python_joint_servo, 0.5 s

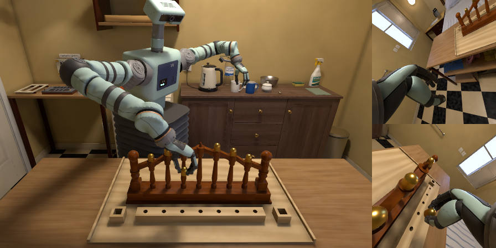R joints 45 104 -57 99 125 -39 -10, 468 -476 183, 0 0 -100, 94 34 0, 14, tips 12 26 104, 20 53 105, 6 52 105. L joints 55 93 -33 134 102 -77 64, 417 250 286, 0 1 -100, -94 34 0, 29, tips 13 -19 105, 20 -60 105, 6 -60 105. Torso joints 250. Base. Camera 751 -976 611, -44 79 -42, 87 49 1
right.servo_j([0.790, 1.816, -0.990, 1.722, 2.186, -0.682, -0.180])
right.gripper.move(0.014)
right.move_thumb(0.012, 0.026, 0.104)
right.move_index(0.020, 0.053, 0.105)
right.move_middle(0.006, 0.052, 0.105)
left.servo_j([0.959, 1.629, -0.569, 2.346, 1.779, -1.348, 1.124])
left.gripper.move(0.029)
left.move_thumb(0.013, -0.019, 0.105)
left.move_index(0.020, -0.060, 0.105)
left.move_middle(0.006, -0.060, 0.105)
torso.move(0.250)
base.move(0.000, 0.000, 0.000)

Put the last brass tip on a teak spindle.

right.servo_j([0.967, 1.820, -0.890, 1.902, 2.021, -0.918, 0.288])
right.gripper.move(0.000)
right.move_thumb(0.013, 0.036, 0.101)
right.move_index(0.019, 0.048, 0.104)
right.move_middle(0.005, 0.048, 0.103)
left.move_thumb(0.012, -0.019, 0.105)
